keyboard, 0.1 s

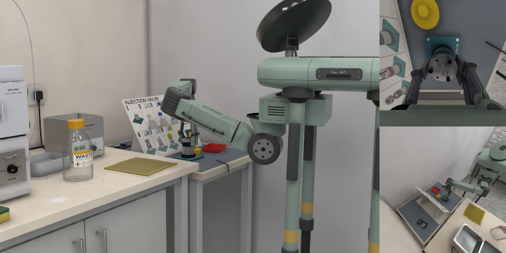R -8 394 1979, 0 100 0, 81 0 -59, 54. Base. Camera 477, 0 16 99, 100 0 0

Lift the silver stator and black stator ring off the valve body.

> r3 x9
